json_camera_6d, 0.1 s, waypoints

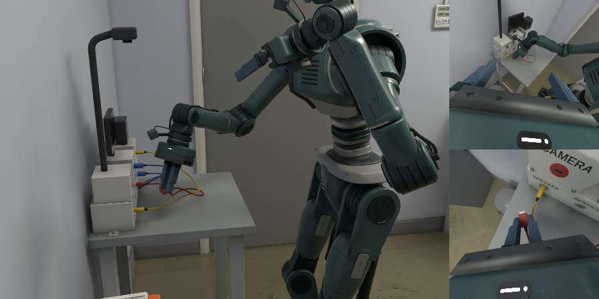R -162 105 1292, -25 97 -3, -74 -17 64, 16. L 77 -166 978, -56 30 77, 74 -24 63, 110. Base. Camera 576, -2 -96 -29
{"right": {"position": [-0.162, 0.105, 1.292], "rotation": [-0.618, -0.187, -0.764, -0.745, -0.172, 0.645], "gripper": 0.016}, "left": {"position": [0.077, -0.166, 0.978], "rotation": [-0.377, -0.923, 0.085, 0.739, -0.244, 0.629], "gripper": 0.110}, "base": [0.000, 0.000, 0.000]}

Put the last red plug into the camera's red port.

{"right": {"position": [-0.172, 0.093, 1.290], "rotation": [-0.755, -0.236, -0.611, -0.570, -0.224, 0.791], "gripper": 0.000}, "left": {"position": [0.078, -0.166, 0.978], "rotation": [-0.377, -0.923, 0.084, 0.739, -0.244, 0.629], "gripper": 0.110}, "base": [0.001, 0.001, 0.000]}
